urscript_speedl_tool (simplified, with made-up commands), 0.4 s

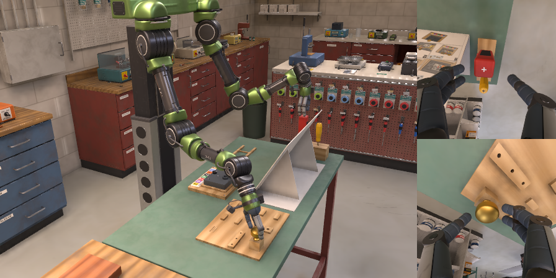R 149 811 1135, 20 98 5, -26 0 97, 54, tips 0 -36 146, 12 35 146, -12 35 146. L 498 646 1952, 3 100 -1, 50 -1 86, 76, tips 0 47 145, 12 -46 146, -12 -46 146. Base. Camera 1760, -1 38 93, 100 3 0

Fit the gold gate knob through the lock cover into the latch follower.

right: speedl(in_tool([0.003, -0.001, 0.008, 0.00, 0.00, 0.00]), a=5)
right: rq_move(149)
right: set_thumb([0.000, 0.007, 0.000])
right: set_index([0.000, -0.006, 0.000])
right: set_middle([0.000, -0.006, 0.000])
left: speedl(in_tool([0.000, 0.000, 0.000, 0.00, 0.00, 0.00]), a=5)
left: rq_move(101)
left: set_thumb([0.000, 0.000, 0.000])
left: set_index([0.000, 0.000, 0.000])
left: set_middle([0.000, 0.000, 0.000])
set_base([0.000, 0.000, 0.000])
